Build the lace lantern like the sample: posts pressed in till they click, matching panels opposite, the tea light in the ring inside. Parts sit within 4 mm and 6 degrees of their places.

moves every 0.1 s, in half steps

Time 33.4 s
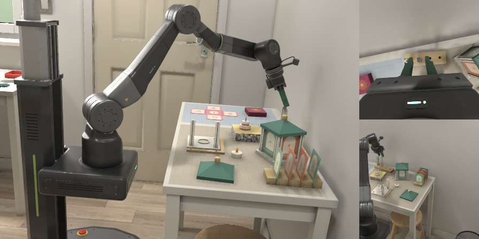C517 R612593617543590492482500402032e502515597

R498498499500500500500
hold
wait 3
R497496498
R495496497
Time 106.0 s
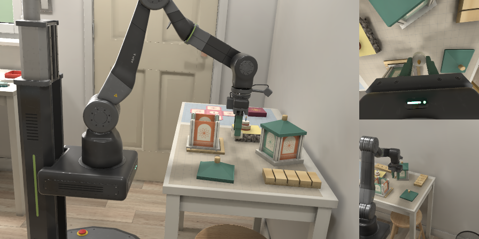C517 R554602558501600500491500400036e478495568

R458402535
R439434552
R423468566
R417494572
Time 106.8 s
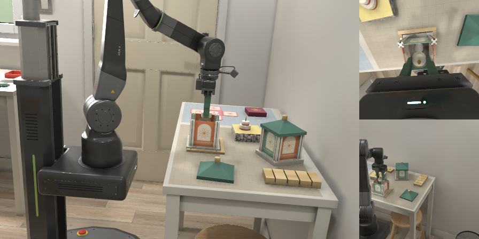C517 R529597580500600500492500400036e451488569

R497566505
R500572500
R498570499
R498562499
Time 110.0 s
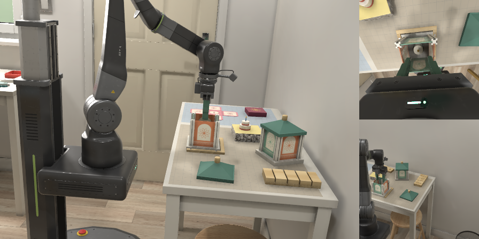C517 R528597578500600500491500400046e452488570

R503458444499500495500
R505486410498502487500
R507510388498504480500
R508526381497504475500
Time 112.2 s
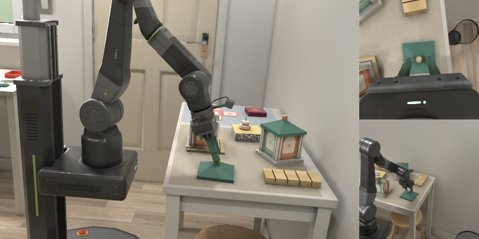C517 R535614521537593494485500401042e462490557

R507518500
hold
hold
hold
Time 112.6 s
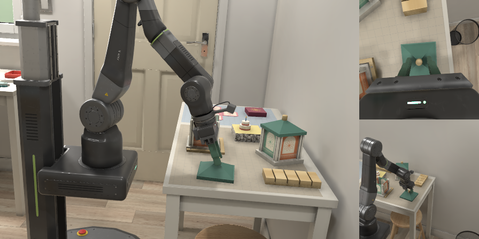C517 R536616521537593494485500401042e464491557

hold
R500498500500500500460
R500498500500500500460
R499500502500500500460
R499500502
R500500500500500500475
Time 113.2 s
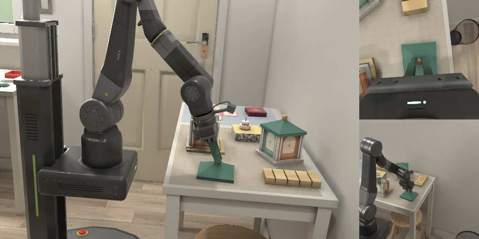C517 R536616521537593494485500401017e464491557

R500498500
hold
hold
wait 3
R498470503
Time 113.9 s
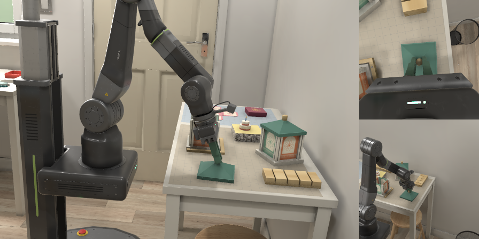C517 R536616521537593494485500401016e464491557

R498436508
R496410523
R495400544
R492406568500496500500
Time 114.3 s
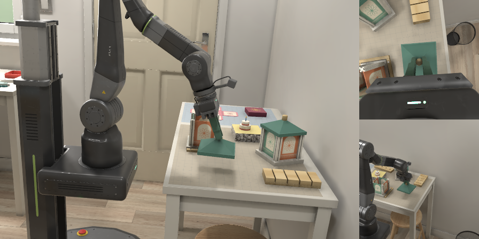C517 R535596528537593494485499401016e448488562

R490424587
R489444603502494501500
R489460612502494501500
R488472617502494501500
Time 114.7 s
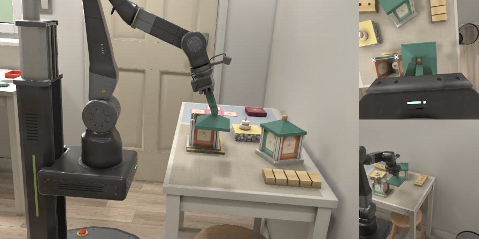C517 R533584551537593495488499401016e432487564

R486482620503494499500
R487492618503494499500
R489500612
R491514585502496501500
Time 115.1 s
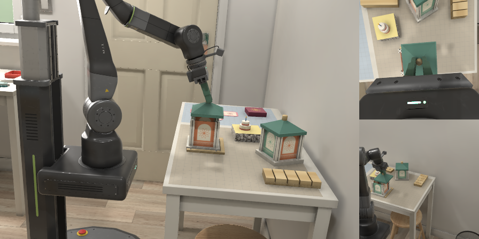C517 R530583575538593496492500400016e427488561

R493524554
R498518527
R499508509500500500500
R500502500
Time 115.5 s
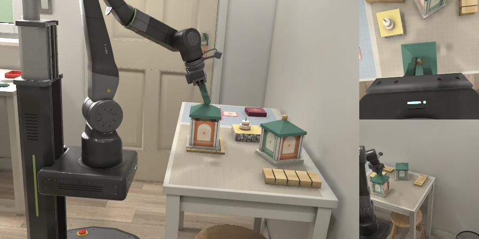C517 R530586580537593497492500400016e430487561

hold
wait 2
R501506498
R501512498
R500514500
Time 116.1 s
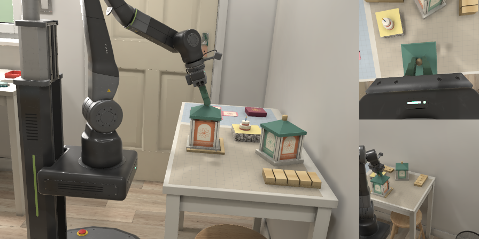C517 R530587580537593497492500400016e431487561

R500514500
R498514499
R500512500
R500508500
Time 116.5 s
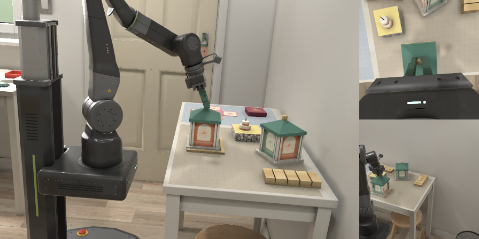C517 R530590580537593497492500400016e432487562

hold
hold
R500498500500500500534
hold
hold
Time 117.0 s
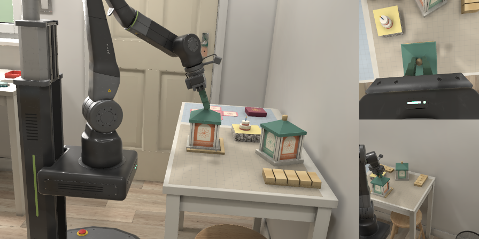C517 R530591580537593497492500400016e433487562

hold
hold
hold
R498496499500500500540
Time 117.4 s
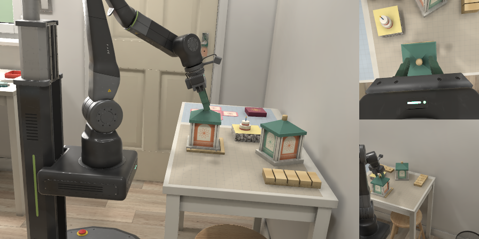C517 R530590580537593497492500400060e433487562

R494470499500500500540
R487442499500500500539
R483422501
R483416501
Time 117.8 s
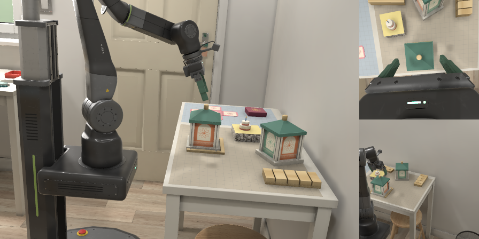C517 R527577580538593497493500400110e425488558

R483424501
R486440501
R493466500
R500490500
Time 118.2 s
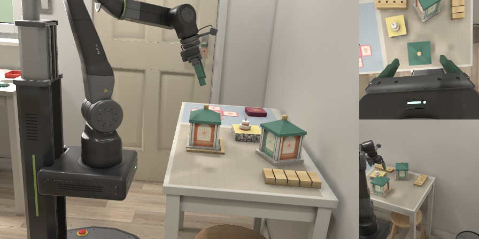C517 R524566580537593497493500400110e418489554

hold
hold
hold
hold
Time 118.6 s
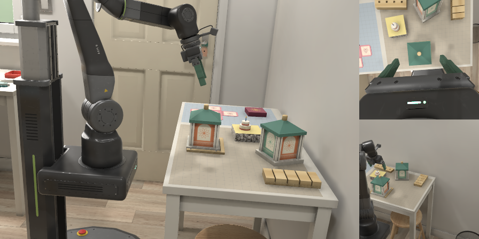C517 R524567580537593497492500400110e418489554

hold
hold
hold
hold
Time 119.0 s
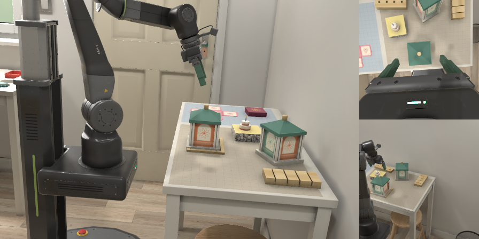C517 R524567580537593497492500400110e418489554

done
